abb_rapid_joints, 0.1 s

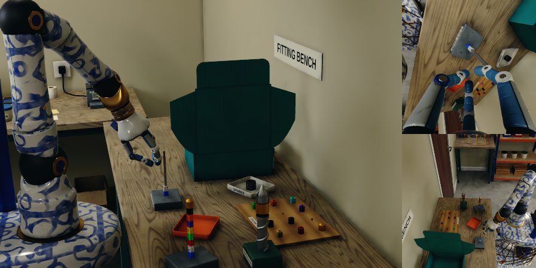R joints -49 -9 -2 142 -35 33 74, 335 181 996, 43 1 -90, 90 0 43, 17, tips 0 -7 147, 18 10 147, -18 10 147. Torso joints 518. Base. Camera 179 -1390 1554, 18 94 -30, 98 -19 -3
MoveAbsJ [-49.0,-9.4,-2.0,142.2,-34.9,33.3,73.9], vmax, fine, tool0;
g_MoveTo 16.5;
Set_thumb [0.0,-7.5,146.7];
Set_index [17.8,9.7,146.8];
Set_middle [-18.3,10.4,146.9];
Set_torso [517.6];
Set_base [0.0,0.0,0.0];

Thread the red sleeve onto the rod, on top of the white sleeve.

MoveAbsJ [-51.1,-13.9,-13.4,141.1,-31.2,35.6,59.6], vmax, fine, tool0;
g_MoveTo 17.1;
Set_thumb [0.0,-7.9,146.7];
Set_index [17.6,9.8,146.7];
Set_middle [-18.0,10.2,146.9];
Set_base [0.0,0.1,0.0];
